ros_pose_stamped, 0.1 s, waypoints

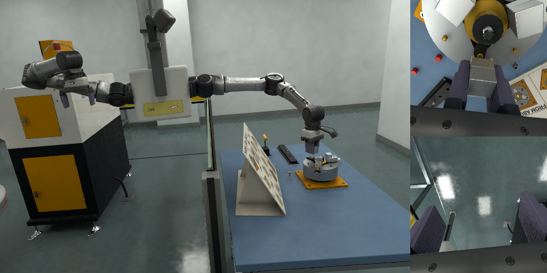R 365 -325 463, 0 0 -100, 0 -100 0, 94. L 386 681 138, 0 0 -100, 41 -91 0, 24. Base. Camera 1543 86 628, -95 8 -30, 11 99 -9
right_pose: {position: {x: 0.3645, y: -0.3247, z: 0.4633}, orientation: {x: 1.000, y: 0.000, z: 0.000, w: 0.000}}
right_gripper: {position: 0.0940}
left_pose: {position: {x: 0.3862, y: 0.6812, z: 0.1379}, orientation: {x: 0.978, y: 0.208, z: -0.002, w: 0.002}}
left_gripper: {position: 0.0239}
base: {forward: 0.0000, left: 0.0000, turn_left: 0.000}

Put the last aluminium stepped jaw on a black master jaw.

right_pose: {position: {x: 0.3646, y: -0.3244, z: 0.4637}, orientation: {x: 1.000, y: 0.000, z: 0.000, w: 0.000}}
left_pose: {position: {x: 0.3847, y: 0.6816, z: 0.1349}, orientation: {x: 0.978, y: 0.207, z: 0.000, w: 0.003}}
left_gripper: {position: 0.0000}
base: {forward: 0.0003, left: 0.0000, turn_left: 0.001}
